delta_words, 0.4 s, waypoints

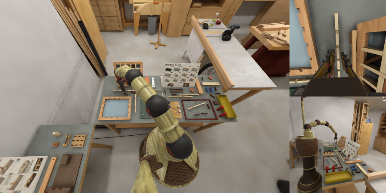R -251 972 664, 0 100 0, 2 0 100, 21. Base. Camera 1884, 0 87 49, 100 0 0

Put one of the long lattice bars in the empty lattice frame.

R right 4 down 29 tipaway 0 B501500500
